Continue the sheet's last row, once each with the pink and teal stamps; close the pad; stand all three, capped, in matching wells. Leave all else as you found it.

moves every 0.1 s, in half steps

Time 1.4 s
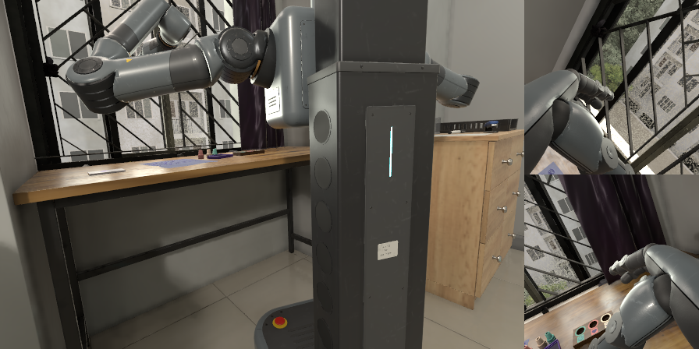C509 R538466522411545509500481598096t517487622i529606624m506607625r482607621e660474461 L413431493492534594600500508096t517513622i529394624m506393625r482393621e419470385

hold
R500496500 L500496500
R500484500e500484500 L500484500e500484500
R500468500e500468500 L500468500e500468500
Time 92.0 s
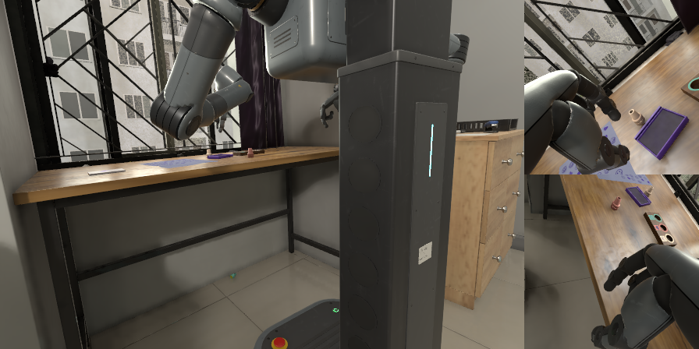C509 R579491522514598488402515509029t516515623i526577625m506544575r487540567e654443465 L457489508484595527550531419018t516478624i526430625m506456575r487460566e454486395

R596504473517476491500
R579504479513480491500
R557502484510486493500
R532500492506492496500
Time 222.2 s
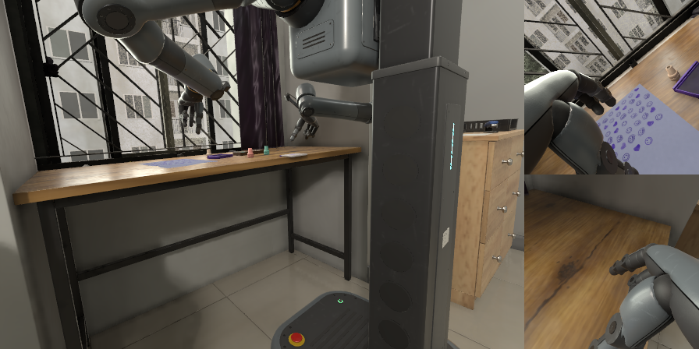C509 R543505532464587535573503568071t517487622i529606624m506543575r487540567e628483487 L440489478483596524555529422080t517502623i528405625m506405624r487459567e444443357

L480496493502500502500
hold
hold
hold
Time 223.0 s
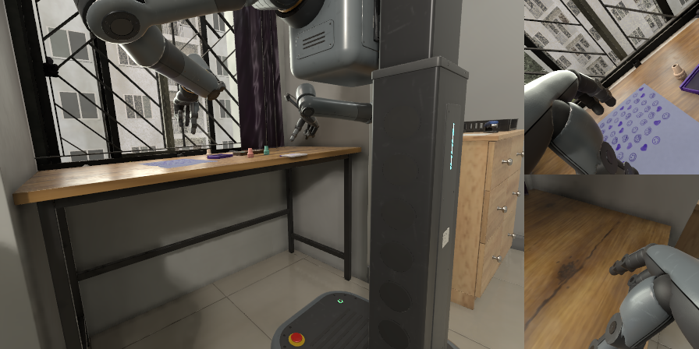C509 R543505532464587535573503568071t517487622i529606624m506543575r487540567e628483487 L437489477483595526554531422080t517502623i528405625m506405624r487459567e447448355

Le532572502
Le538578505
Le543578509
Le547576515
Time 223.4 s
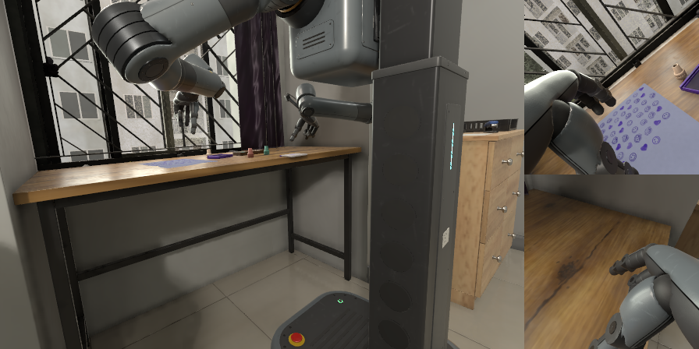C509 R543505532464587535573503568071t517487622i529606624m506543575r487540567e628483487 L436489477483595526554531422080t517502623i528405625m506405624r487459567e455465355

L502502500e545566517
Le527536512
hold
hold
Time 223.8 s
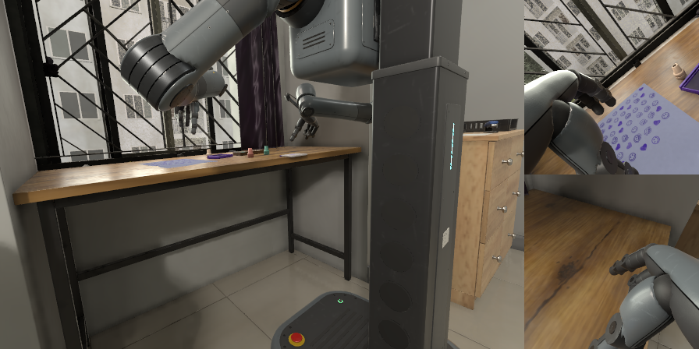C509 R543505532464587535573503568071t517487622i529606624m506543575r487540567e628483487 L437489477483595526554531422080t517502623i528405625m506405624r487459567e461473357

hold
hold
B500500499
B500500494
B500500486
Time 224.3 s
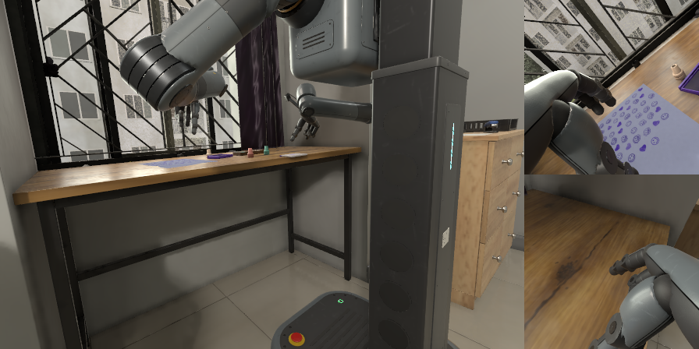C509 R544505532464587535574503567071t517487622i529606624m506543575r487540567e628483487 L437489478483595526553531421080t517502623i528405625m506405624r487459567e461473358

B500500478
R502500502 L500500502 B500500471
B500500464
L502500502 B500500457
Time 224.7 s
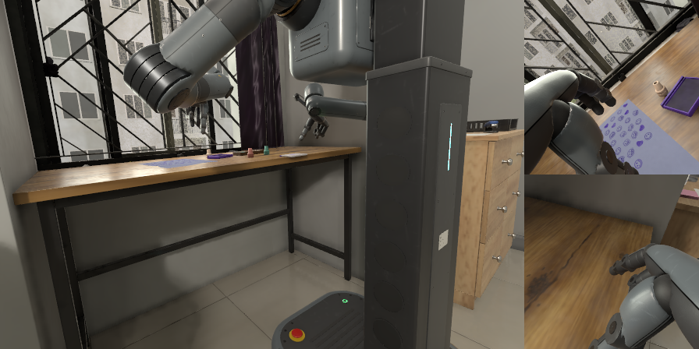C509 R554505534467587538579503562071t517487622i529606624m506543575r487540567e635483481 L443489488485595527547531418080t517502623i528405625m506405624r487459567e457473367

B500500452
R502500500 B500500446
B500500441
B500500435
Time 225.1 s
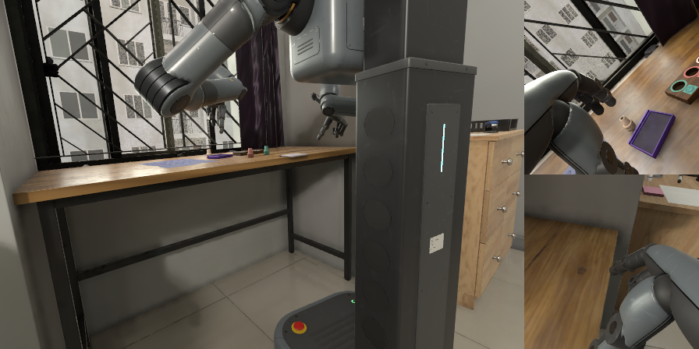C509 R578505533475587543589503546071t517487622i529606624m506543575r487540567e646483469 L461489509490595530531531410080t517502623i528405625m506405624r487459567e452474385

B500500431
B500500427
L502498502 B500500424
B500500421
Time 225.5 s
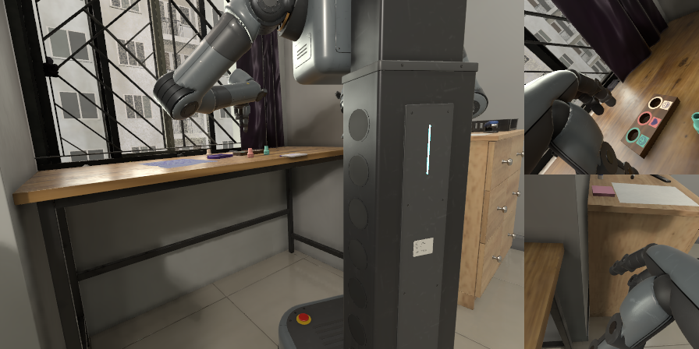C509 R606505527485587548597503525071t517487622i529606624m506543575r487540567e658483449 L487489530497595531510531406080t517502623i528405625m506405624r487459567e451474410

L500500500 B500500418
R502500498 B500500416
B500500416
B500500416
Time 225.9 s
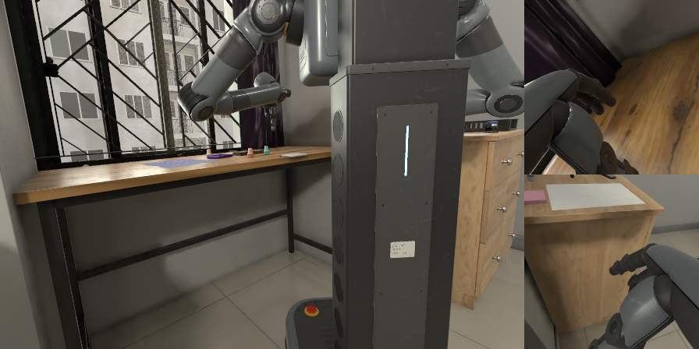C509 R636505513497587550600503500071t517487622i529606624m506543575r487540567e666483424 L520489545505595531486531406080t517502623i528405625m506405624r487459567e455474438

B500500417
B500500418
B500500420
B500500422
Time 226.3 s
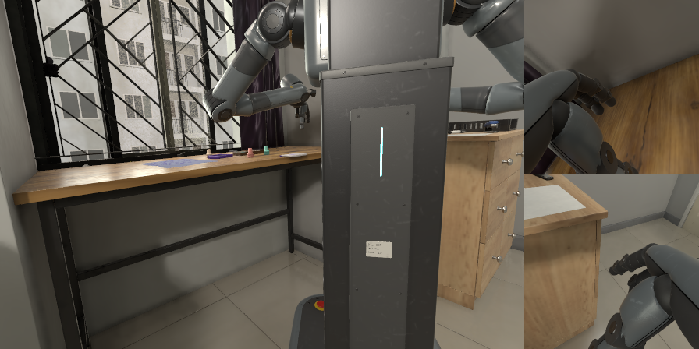C509 R660505492510587549597503476071t517487622i529606624m506543575r487540567e668483399 L556489552512595529464531412080t517502623i528405625m506405624r487459567e467474464

B500500425
B500500429
B500500434
B500500439
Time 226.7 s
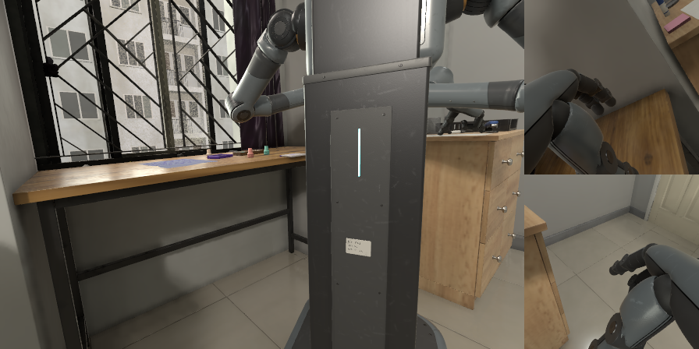C509 R676505470520587546590503456071t517487622i529606624m506543575r487540567e664483376 L587489550518595525446531422080t517502623i528405625m506405624r487459567e482474484

R498500502 B500500444
B500500450
L498500500 B500500456
B500500463
